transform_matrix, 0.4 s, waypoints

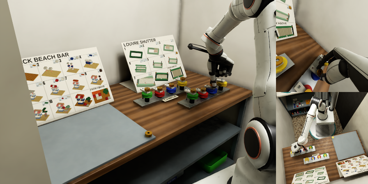R 614 -369 899, 0 -1 -100, 37 -93 1, 0, tips 6 51 177, 36 82 178, 9 63 99, -14 59 88, -31 58 80. Base. Camera -155 471 1330, 81 -41 -41, -45 -89 -1
matrix: 0.931 0.366 0.003 0.614 0.366 -0.931 -0.005 -0.369 0.001 0.006 -1.000 0.899; gripper: 0.000; thumb: 0.006 0.051 0.177; index: 0.036 0.082 0.178; middle: 0.009 0.063 0.099; ring: -0.014 0.059 0.088; little: -0.031 0.058 0.080
base: 0.000 0.000 0.000

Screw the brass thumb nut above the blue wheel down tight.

matrix: 0.931 0.366 0.011 0.614 0.366 -0.931 -0.006 -0.369 0.008 0.009 -1.000 0.898; thumb: 0.023 0.058 0.174; index: 0.026 0.076 0.175; middle: 0.009 0.063 0.098; little: -0.030 0.058 0.080
